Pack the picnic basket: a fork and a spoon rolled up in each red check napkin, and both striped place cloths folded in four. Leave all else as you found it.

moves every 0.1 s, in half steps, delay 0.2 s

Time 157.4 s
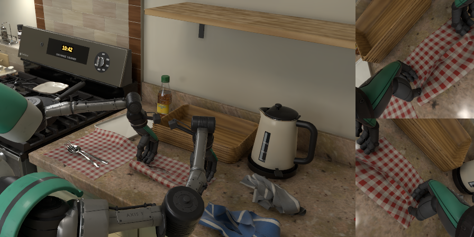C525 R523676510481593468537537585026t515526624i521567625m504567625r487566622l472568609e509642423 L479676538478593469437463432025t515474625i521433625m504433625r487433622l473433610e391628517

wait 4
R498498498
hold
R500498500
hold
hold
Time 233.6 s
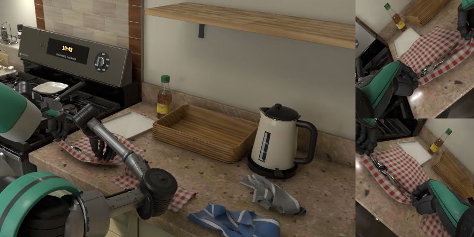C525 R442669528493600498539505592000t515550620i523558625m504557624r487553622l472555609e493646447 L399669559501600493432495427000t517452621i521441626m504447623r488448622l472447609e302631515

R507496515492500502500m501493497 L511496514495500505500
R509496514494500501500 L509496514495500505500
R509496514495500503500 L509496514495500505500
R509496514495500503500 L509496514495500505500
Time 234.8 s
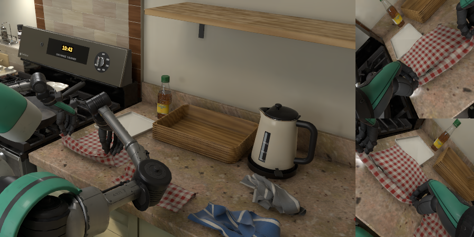C525 R447667535488598486538517591000t514550620i522558626m504557625r487553622l472554609e489642452 L403667566492598484432483428000t517452621i521441626m504447623r488448622l472447609e313629522

Rt504518491
hold
hold
Ri499481492l500499500
hold
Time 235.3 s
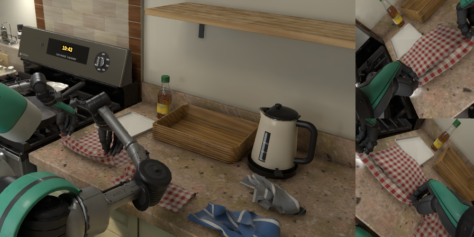C525 R447667535489598486539517591000t514550620i521559626m504557625r487552622l472554609e489642452 L403667566492598484432483428000t517452621i521441626m504447623r488448622l472447609e313629522

Rm501491496
Rt503518490
Rr500499500
hold
L502500500
R502500502 L502500502498500500500
R503500504498500500500 L503500504
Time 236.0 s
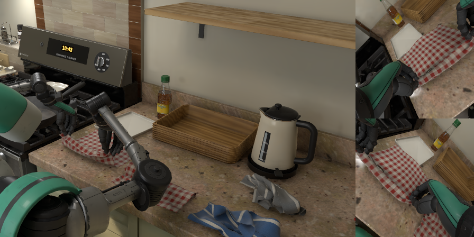C525 R447667535488598486538517591000t516550620i524558626m504557625r487551622l472553609e489642452 L403667566492598484432483428000t517452621i521441626m504447623r488448622l472447609e313629522

R504500507496500501500e493506506 L506500507498500502500
R506500509496500503500 L506502509497500505500
R508504511495500503500 L506502511495500505500
R508502511 L508502511496500503500
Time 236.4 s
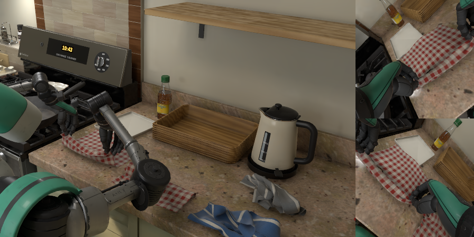C525 R447667536488598484538519590000t516550620i524558626m504557625r487551622l472553609e489642453 L404667567491598483433481428000t517452621i521441626m504447623r488448622l472447609e314629523

R506502511496500501500 L508502511496500503500
R506502511494500501500 L506502511497500505500
R506502511494500501500 L506502511497500505500
R508504511495500503500 L506504511496500503500
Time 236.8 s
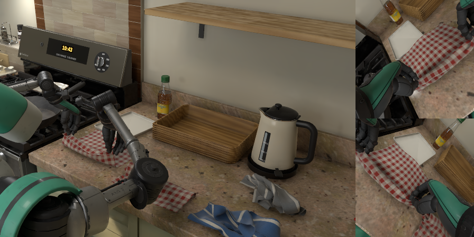C525 R449668538486597481538523590000t516550620i524558626m504557625r487551622l472553609e487642454 L405668569488597479433477429000t517452621i521441626m504447623r488448622l472447609e318629525

R506506511496502503500 L506504509496500503500
R506506509496502501500 L506506509497500505500
R506508507496500501500 L506506507497500505500
R506510507496500503500 L506506507496500503500
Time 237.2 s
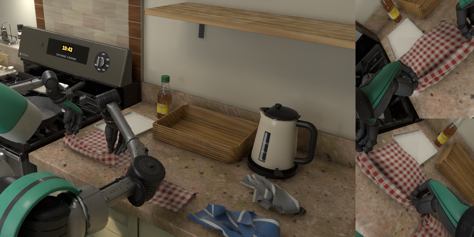C525 R450669540484596477538527588000t516551620i524558626m504557625r487551622l472553609e485642456 L407668571485596477434473430000t517452621i521441626m504447623r488448622l472447609e322629526

R504510507495500503500 L506506507496500503500
R504508509 L504506509496500503500
R504508507496500501500 L504506509497500505500
R506508507496500501500 L506506507497500505500
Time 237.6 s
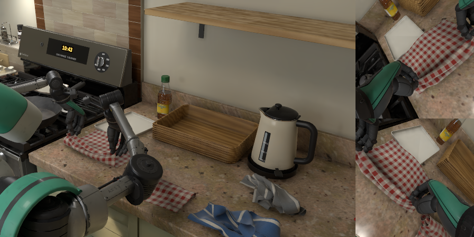C525 R451671542483595473537531587000t516551620i524558626m504557625r487551622l472553609e483641457 L408670573483595474435469431000t517452621i521441626m504447623r488448622l472447609e326629528

R505506505
R502504502498500500500 L502502502498500500500
R500502500
hold
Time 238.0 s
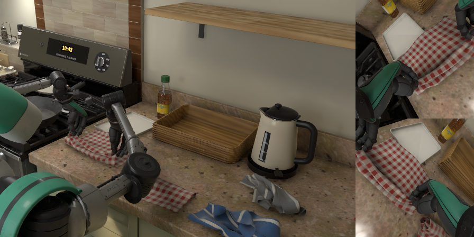C525 R452673543482594471537533587000t516551620i524558626m504557625r487551622l472553609e482641458 L409671574480594472436466431000t517452621i521441626m504447623r488448622l472447609e329629529

hold
L500498500
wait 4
R500500500502500500500 L500502500502500500500
R500502500504500499500 L500504500504500497500
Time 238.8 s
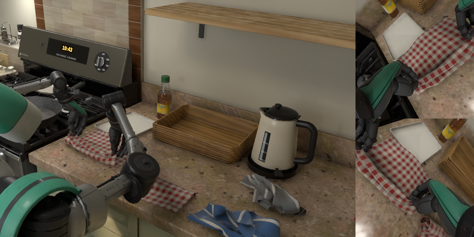C525 R452673543482594471537534586000t516551620i524558626m504557625r487551622l472553609e481641458 L409671574481594472436466431000t517452621i521441626m504447623r488448622l472447609e329629529

R502508502505500497500 L500506502505500495500
R503510504509500496500 L500508502507500493500
R501510504511500496500 L502510502509500492500e485500495
R500508502509500496500m500492496 L500510502509500492500
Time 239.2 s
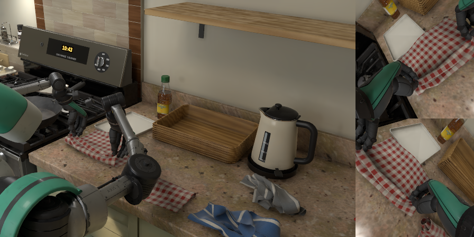C525 R453674543484595474538531587000t516551620i524558626m504557625r487551622l472553609e482642458 L409672575483595475435470431000t517452621i521441626m504447623r488448622l472447609e328630528

R500506500509500496500t502511495i496486494m500494497r500502500l500501500 L500504500507500494500t501488494i500515494m501502499r500499500l500498500
R500504498507500496500t500496501i497494497m500498499r500505500l500505500 L498504498505500495500t499502501i500507498m501497501r500495500l500494500
R500500498508500498500t500483504i498502499m500504500r500510500l500508500 L500500498505500495500t498514504i500499500m500492502r500490500l500491500
R499498496508500498500i498500499m500501500r500506500l500506500 L497498496507500494500t498514504i499500500m500494502r500493500l500494500
